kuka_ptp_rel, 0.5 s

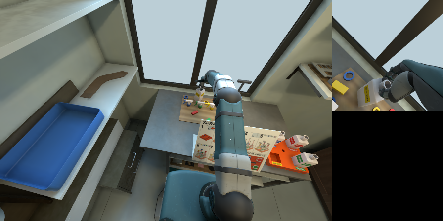R joints -2 66 51 25 0, 832 44 160, 1 0 -100, 100 4 1, 18, tips 16 30 124, 24 62 125, 6 63 125. Torso joints 671. Base. Camera 15 187 855, 60 11 -79, 19 -98 0

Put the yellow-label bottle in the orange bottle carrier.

PTP_REL {A1 5.63, A2 -9.72, A3 6.75, A4 3.19, A5 -0.11}
GRIP(3.2)
